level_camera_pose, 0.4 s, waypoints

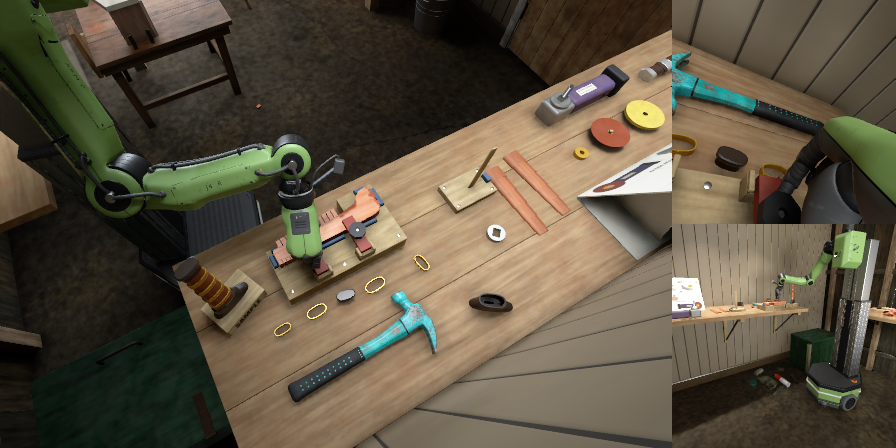R -51 706 270, 2 100 0, 8 0 -100, 11, tips -2 29 121, 17 66 124, 7 45 63, -10 43 56. Base. Camera 1623, -1 90 43, 100 1 0
R487677318502600500508500400011t500500500i500500500m500500500r500500500 B500500500

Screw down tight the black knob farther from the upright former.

R488676318502600501508500400008t516496502i500503500m500500506r500497507
